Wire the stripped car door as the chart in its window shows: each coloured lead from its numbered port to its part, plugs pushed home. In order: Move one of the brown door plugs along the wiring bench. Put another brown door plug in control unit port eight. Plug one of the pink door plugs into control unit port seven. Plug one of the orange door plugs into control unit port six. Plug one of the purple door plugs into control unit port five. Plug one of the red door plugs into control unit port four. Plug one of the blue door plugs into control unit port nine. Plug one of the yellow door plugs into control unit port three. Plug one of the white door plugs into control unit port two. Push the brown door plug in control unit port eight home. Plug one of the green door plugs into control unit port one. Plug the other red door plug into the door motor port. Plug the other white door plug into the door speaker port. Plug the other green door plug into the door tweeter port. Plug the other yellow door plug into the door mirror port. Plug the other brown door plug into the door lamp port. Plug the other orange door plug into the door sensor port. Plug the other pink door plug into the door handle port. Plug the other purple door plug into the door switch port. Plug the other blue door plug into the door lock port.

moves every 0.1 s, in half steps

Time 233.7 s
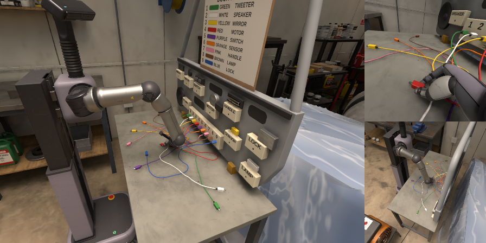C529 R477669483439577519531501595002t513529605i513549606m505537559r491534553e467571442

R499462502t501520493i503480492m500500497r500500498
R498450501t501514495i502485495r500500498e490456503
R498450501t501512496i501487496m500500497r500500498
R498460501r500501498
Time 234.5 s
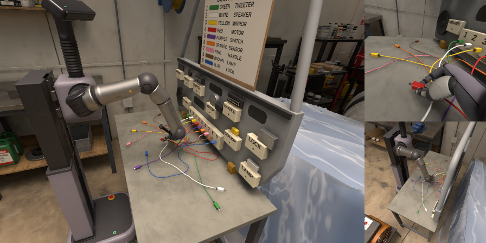C529 R478659483439577519531501595002t512529605i513550607m505537554r491535548e465563442

Rm500501499r500501499
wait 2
R498480501
R498460501
R498444501
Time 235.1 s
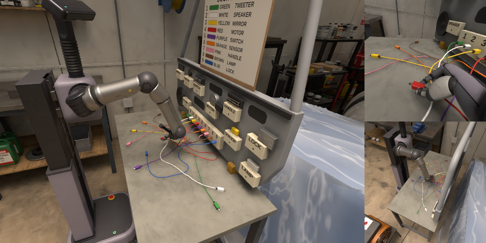C529 R478657483439577519531501595003t512529605i513550607m505538553r491536547e464561441

R496442501
R496458501
hold
hold
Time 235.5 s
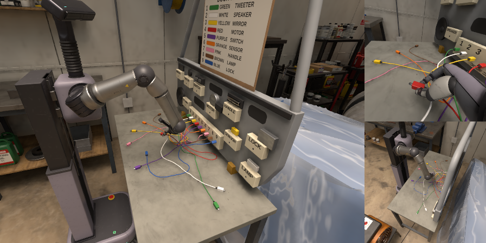C529 R477650483439577519531501595003t512529605i513550607m505538553r491536547e462555440

hold
R499498502
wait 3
R499500502
hold
hold
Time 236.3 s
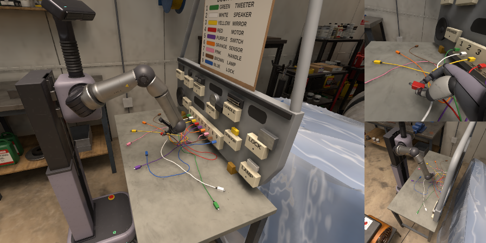C529 R478650483439577519531501595003t512529605i513550607m505538553r491536547e462555441

hold
hold
Re504502470
Re510512435
Re510520406
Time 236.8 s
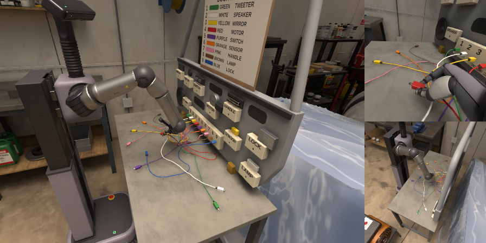C529 R477650483439577519531501595003t512529605i513550607m505538553r491536547e463555437

R498498501e508530399
Re504534406
Re502542413
Re497544420
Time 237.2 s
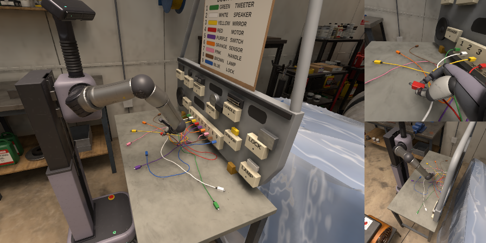C529 R477650483439577519530501595003t512529605i513550607m505538553r491536547e464561421

Re495548425
Re492550432
Re492556438
Re489558443
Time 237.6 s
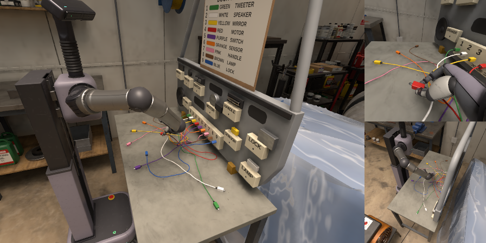C529 R477650483439577519531501595003t512529605i513550607m505538553r491536547e463569409

R500498500e489560451
Re486558454
Re488562462
hold
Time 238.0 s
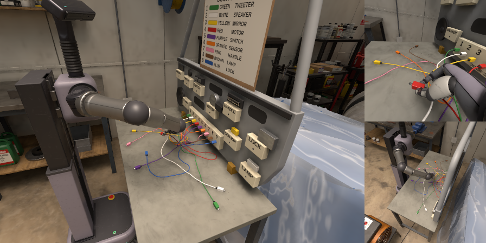C529 R477650483439577519531501595003t512529605i513550607m505538553r491536547e461579402

hold
hold
hold
R501498496500506500500
